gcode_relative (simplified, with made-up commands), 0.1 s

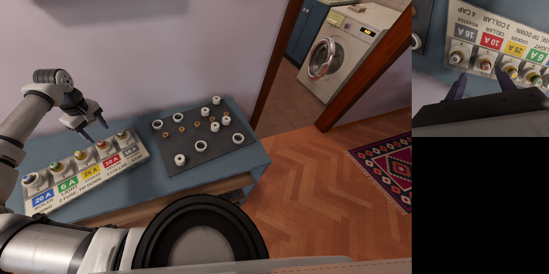R 654 382 927, -1 0 -100, -89 45 1, 63. Base. Camera 244 -5 1419, 60 -4 -80, -6 -100 0

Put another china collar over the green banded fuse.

G91 G1 X13.6 Y-20.4 Z0.1
